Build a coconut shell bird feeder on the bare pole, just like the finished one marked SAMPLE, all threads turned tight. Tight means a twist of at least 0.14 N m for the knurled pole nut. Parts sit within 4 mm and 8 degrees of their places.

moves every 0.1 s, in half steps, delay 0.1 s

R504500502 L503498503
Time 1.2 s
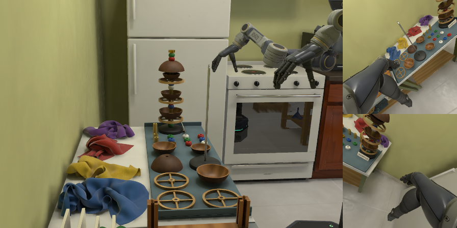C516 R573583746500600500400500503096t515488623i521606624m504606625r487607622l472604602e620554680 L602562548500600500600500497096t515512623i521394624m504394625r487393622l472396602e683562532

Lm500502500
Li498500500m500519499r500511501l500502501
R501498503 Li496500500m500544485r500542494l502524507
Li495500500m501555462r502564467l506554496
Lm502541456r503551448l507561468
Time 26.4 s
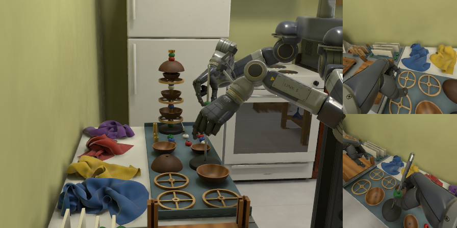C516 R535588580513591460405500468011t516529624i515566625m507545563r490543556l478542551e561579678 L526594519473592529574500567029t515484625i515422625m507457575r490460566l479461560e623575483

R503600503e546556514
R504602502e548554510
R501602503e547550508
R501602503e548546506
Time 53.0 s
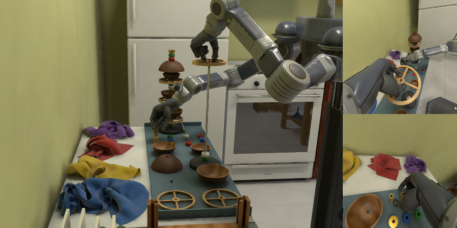C516 R488628633482591462409500541017t515524624i515569625m507543575r490540566l478540559e577585699 L534547579527591533578500437009t516471624i516438625m507455565r490458558l478459552e581550500

L503510499t501493499
L503508499
hold
hold
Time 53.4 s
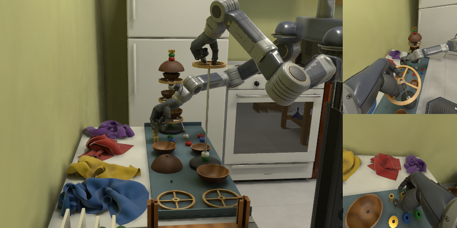C516 R488628633482591462409500541017t515524624i515569625m507543575r490540566l478540559e577585699 L534548579527591533578500437009t516471625i516438625m507455565r490458558l478459552e581551500

hold
L503510499
L503526499
L503552499
L502574501e519550491
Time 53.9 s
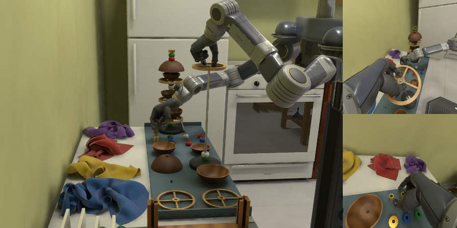C516 R488628633482591462409500541017t515524624i515569625m507543575r490540566l478540559e577585699 L534551579527591533578500437009t517471625i516438625m507455565r490458558l478459552e582553500

L502590501e526560490
L503600499e528566495
L504604502e531570499
L502604501e531566503
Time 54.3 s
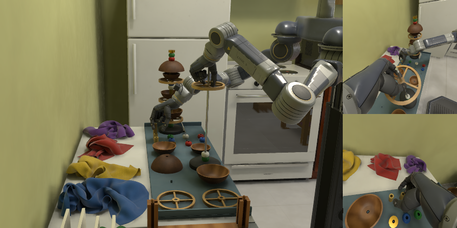C516 R488628633482591462409500541017t515524624i515569625m507543575r490540566l478540559e577585699 L534570579527591533578500437009t517471625i516438625m507455565r490458558l478459552e587566498

L502602501t501492498i501509498e533562506
L503602499t501490497i501510497m500500499r500499499l501500499e534558506
L503604499t501489497i501511497m500500498e535556511
L503604499t501487497i502513496l500499499e534554513
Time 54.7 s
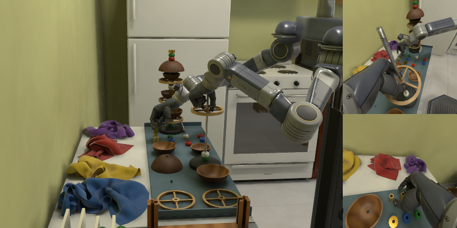C516 R488628633482591462409500541017t515524624i515569625m507543575r490540566l478540559e577585699 L534593580527590533578500437009t517470625i515438626m507455565r490458557l478459552e594580499

L502604501t501486496i502514495e532552516
L502602501r500500499e531548518
L502594501i502514495e529540519
L503582499499500502500e523532517
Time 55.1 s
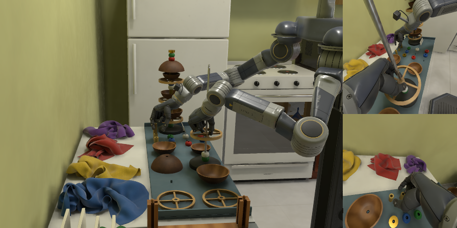C516 R488628633482591462409500541017t515524624i515569625m507543575r490540566l478540559e577585699 L534616580527590533578500437008t517470625i515439625m507455563r490457557l478458551e602591502

L503558499t501485496
L503536499t501489497i502510497
L502516501500498500500t500496499i500504499
Lt500501500i500499500
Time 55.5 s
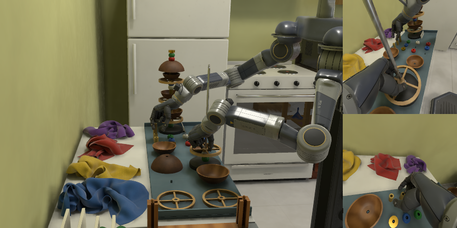C516 R488628633482591462409500541017t515524624i515569625m507543575r490540566l478540559e577585699 L534630579526591533578500437008t517470625i515438625m507455563r490457556l478458551e606597505

Lt500502500i500498500
Lt500503500i500497500
Lt500504500i500496500
Lt499506500i499493500m500500502r500500503l501502502
Lt499504500i500494500m500501507r500501504l500501503
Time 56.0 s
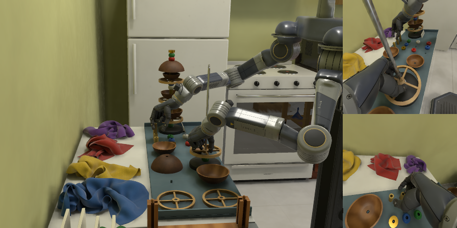C516 R488628633482591462409500541017t515524624i515569625m507543575r490540566l478540559e577585699 L534631580526591533578500438014t517474625i515435625m507455563r490457556l478458551e606597505

Lm499501509r500503505l501502505
Lt499500500i500499500r500502506l500501503
Lm500500504
Lm500500502r500499503l500500502
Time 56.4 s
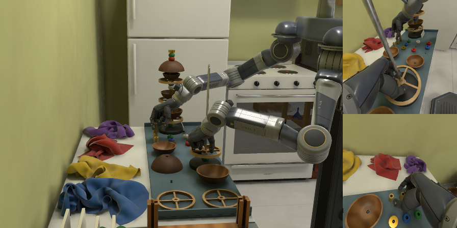C516 R488628633482591462409500541017t515524624i515569625m507543575r490540566l478540559e577585699 L534631580526591533578500438020t516478625i515429625m506457572r490460562l478460556e606597505

Lm500500502r500500502
hold
Ll500500502
L503496499
L501484498
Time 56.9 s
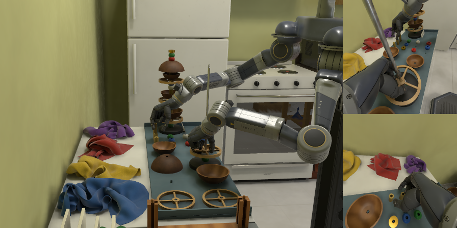C516 R488628633482591462409500541017t515524624i515569625m507543575r490540566l478540559e577585699 L534630580526591533578500438020t515478625i515429625m506457574r490460566l478460558e606597505

L501470498l501500501
L500464496
L496466494
L498478495
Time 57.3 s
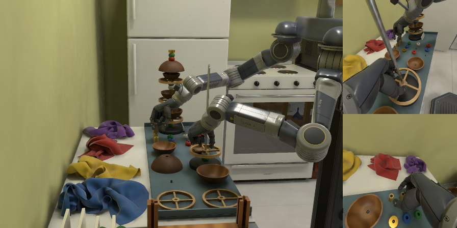C516 R488628633482591462409500541017t515524624i515569625m507543575r490540566l478540559e577585699 L534625579526591533578500438020t515478625i515429625m506457574r490460566l479460560e605595504

hold
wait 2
Lt500501500i500498501m500500501
Lt499508501i501490502m499499509
Lt499520501i503479501m498486534
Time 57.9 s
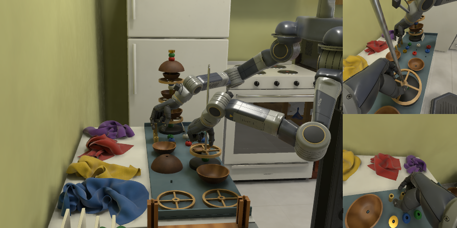C516 R488628633482591462409500541017t515524624i515569625m507543575r490540566l478540559e577585699 L533623578526591533578500438021t515478625i515427626m506457575r490460566l479460560e604594504

Lt500527500i506472499m498463547
Lt501526497i505477497m499442539
Li506487497m502456517
Lt500508498m502471503
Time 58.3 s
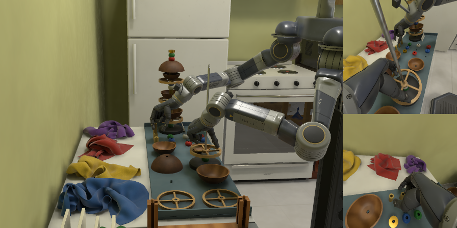C516 R488628633482591462409500541017t515524624i515569625m507543575r490540566l478540559e577585699 L533623578526591533578500438087t515507624i521398625m504412626r490460566l479460560e604594504

Lm502488499
hold
hold
L502498490500502504500t500492502i500505500m500509500
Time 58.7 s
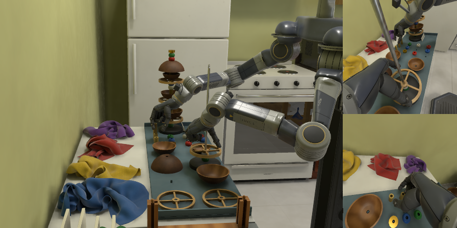C516 R488628633482591462409500541017t515524624i515569625m507543575r490540566l478540559e577585699 L533623578526591533578500438096t515512623i524399626m506394625r490460566l479460560e604594504

L502496477503506508500t500484501i500509499m500512500
L505494454508510512500t500485501i500507499m500512500
L506494433512512518500t500489500m500512500e543510486
L509496421514514524500t500489500i500507499m500512500
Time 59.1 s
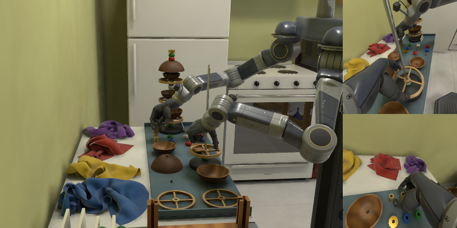C516 R488628633482591461409500541017t515524624i515569625m507543575r490540566l478540559e577585699 L534622571522591535575508434075t515497625i523408626m506406625r490460566l479460560e608595503

L514498414514516528500t500488500i500511500m500512500
L520500415514514532500t500489500i500512500m500512500
L526506417511510533500t500490500i500512500m500512500
L534510423510504533500t500491500i500512500m500512500e566528518
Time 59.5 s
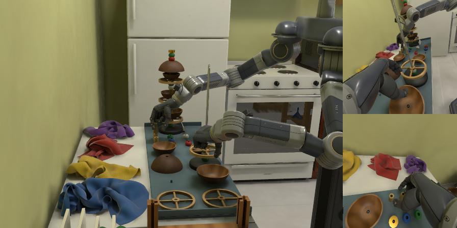C516 R488628633482591462409500541017t515524624i515569625m507543575r490540566l478540559e577585699 L536622553505590544563531429049t515484625i523420625m506422625r490460566l479460560e621600502

L541514426509500535500t500491500i500512500m500512500e569528526
L550516432504494535500t500490500i500510500m500505500e574534541
L553518438503490534500t500496500i500505500m500505500
L551520453500490529500t500496500i500503500
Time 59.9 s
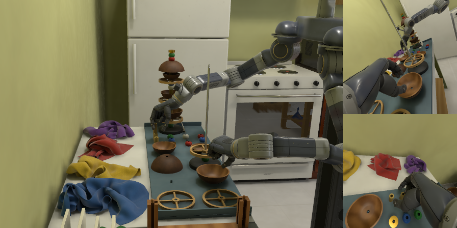C516 R488628633482591462409500541017t515524624i515569625m507543575r490540566l478540559e577585699 L544625537481586548555550433025t515473625i523434626m506433625r490460566l479460560e637607509

L544520465498490523500t500496498i500502499m500504499l500500499
L528518482500492515500t500498500i500501500m500501500l500501500
L513516495499496508500
L504510500
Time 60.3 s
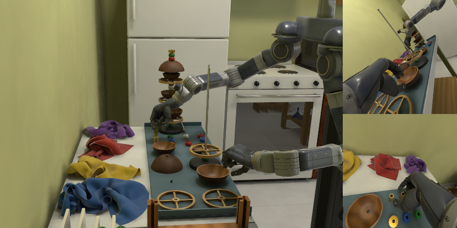C516 R488628633482591462409500541017t515524624i515569625m507543575r490540566l478540559e577585699 L551629531463581546550559437019t515470624i523436625m506437625r490460566l479461559e646614523

L503502499500500500500
hold
hold
hold
hold
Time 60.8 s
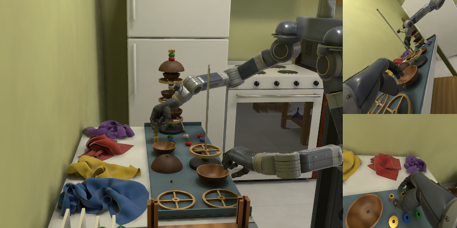C516 R488628633482591462409500541017t515524624i515569625m507543575r490540566l478540559e577585699 L551630531463581546550559437020t515471625i523436625m506436625r490460566l479461560e647615524

hold
L497512507
L492524514
L488534521
L486536522
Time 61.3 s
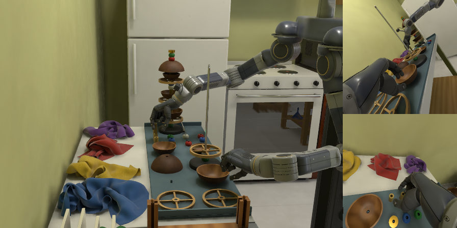C516 R488628633482591462409500541017t515524624i515569625m507543575r490540566l478540559e577585699 L550633532463581546550559437020t515471625i523436625m506436625r490460566l479461560e646615525

L487532519
L491524516
L496514509
hold
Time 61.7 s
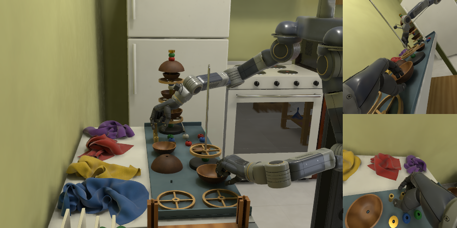C516 R488628633482591462409500541017t515524624i515569625m507543575r490540566l478540559e577585699 L547640536463581546550559437020t515471625i523436625m506436625r490460566l479461560e644616527

hold
Lt500495500i500505500m500504500
Lt500494500m500505500
Lt500494500i500506500m500505500
Lt500494500i500506500m500505500
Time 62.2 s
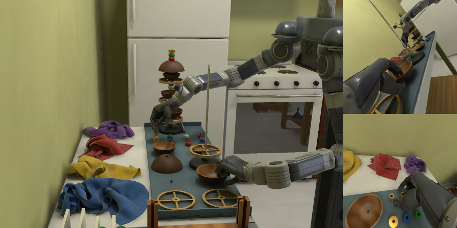C516 R488628633482591462409500541017t515524624i515569625m507543575r490540566l478540559e577585699 L547640536463581546550559437013t515467625i523439626m506439625r490460566l479461560e644616528

Lt500494500i500506500m500505500
Lt500494500i500506500m500506500
Lt500499499i500501499m500503499
Lt501491497i499504498m500503498
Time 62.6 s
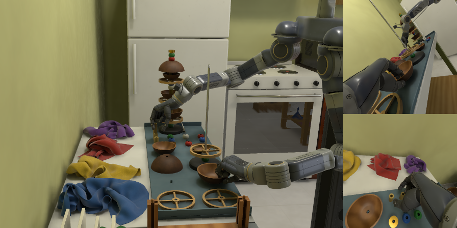C516 R488628633482591462409500541017t515524624i515569625m507543575r490540566l478540559e577585699 L547640536463581546550559437003t515462625i524444626m507444626r490460566l479461560e644616528

Lt501484494i499506497m499505496r500500497l500500498
Lt502479492i498509497m499507496l501500497
Lt502481493m499508496r500500497
L502496501t502482493r500500497l501499497
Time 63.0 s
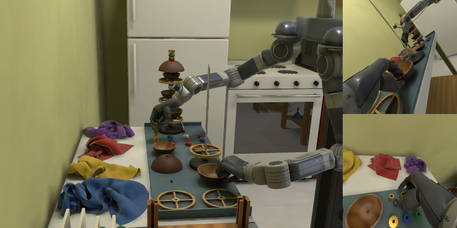C516 R488628633482591462409500541017t515524624i515569625m507543575r490540566l478540559e577585699 L547640536463581546550559437001t515460624i524445626m506444625r490460564l479461558e644616528

L502484501r500500497
L502468501i498509496r500500497l500500498
L501442498500502500500r500500497l500500498
L502416496500504500500
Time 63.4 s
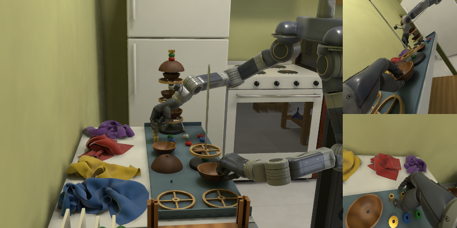C516 R488628633482591462409500541017t515524624i515569625m507543575r490540566l478540559e577585699 L547637536463581546550559437001t515460624i523445626m506444625r490460560l479461555e644616527

L501398494500510500500m499509496r500499498l500499498
L499390493500516500500e479462419
L497388492502520501500e470452410
L495388491502520501500r499499499l500499499e458446416
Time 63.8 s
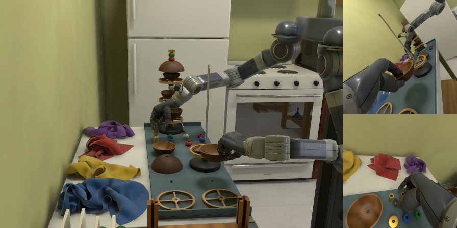C516 R488628633482591462409500541017t515524624i515569625m507543575r490540566l478540559e577585699 L547616535467581548546558433001t515460624i523445625m506444625r491460558l479460553e642611515

L495386496502522501500e451442424
L496386500501524503500e447438431
L497388503501522503500r500499499l500499499e443436440
L498388505502520501500e443432451
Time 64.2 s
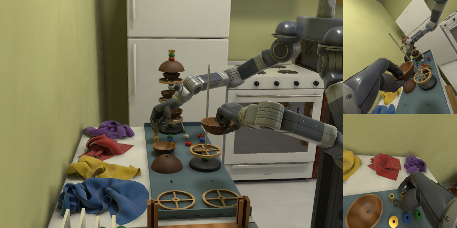C516 R488628633482591462409500541017t515524624i515569625m507543575r490540566l478540559e577585699 L546592534475581553534558426001t515460624i523445625m506444626r490459557l478459552e632598498

L498386510500520500500e440430458
L496388514500520500500e437428465
L495390522502520501500e435426474
L492390527502520501500e431422483
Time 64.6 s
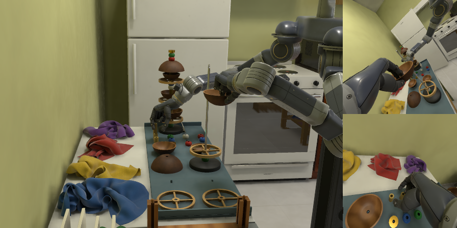C516 R488628633482591462409500541017t515524624i515569625m507543575r490540566l478540559e577585699 L545568536484581556522558422001t515460624i523445625m506444626r490458556l478458551e619583488

L489394535500524500500e424422495
L483402547500526500500e415422509
L473422567502530501500e410432526
L464448582502532501500e404442543
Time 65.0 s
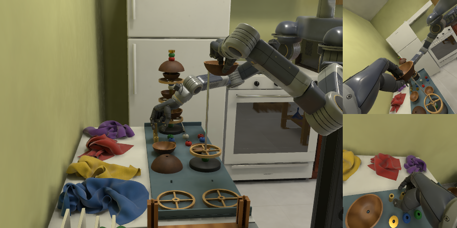C516 R488628633482591462409500541017t515524624i515569625m507543575r490540566l478540559e577585699 L542545543494581558508558419001t515460624i523445625m506444626r490458556l478458551e603566487

L460480590500532500500e410462556
L463504584500528500500e424476558
L473512562500520500500
L486508537502512501500
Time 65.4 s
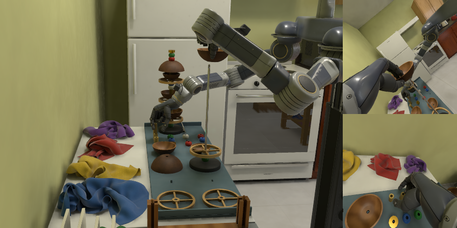C516 R488628633482591462409500541017t515524624i515569625m507543575r490540566l478540559e577585699 L534539561508581558489558420001t515460624i523445625m506444626r490458556l478458551e584556497

L495504515
hold
hold
hold
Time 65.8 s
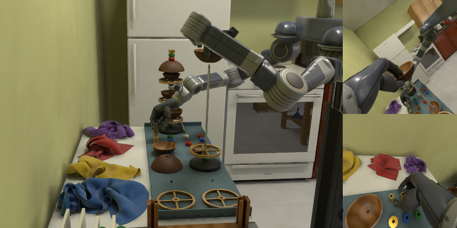C516 R488628633482591462409500541017t515524624i515569625m507543575r490540566l478540559e577585699 L532540566511581558484559421001t515460624i523445625m506444626r490458556l478458551e580556501

hold
hold
Lt502483494m500510495r500499500
hold
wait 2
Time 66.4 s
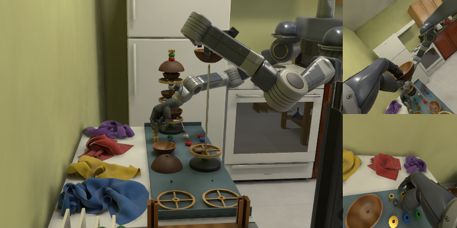C516 R488628633482591462409500541017t515524624i515569625m507543575r490540566l478540559e577585699 L532540566511581558484559421001t515460624i523445625m507444625r490457556l478458551e580556501

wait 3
L504504502
L504508502
L504510502
L502510501
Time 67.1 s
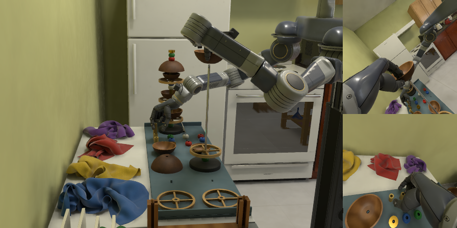C516 R488628633482591462409500541017t515524624i515569625m507543575r490540566l478540559e577585699 L532541567511581558484559421000t515460625i523445625m507444625r490457556l478458551e581557501

L503510499
L503508499
L504506500
L504506502
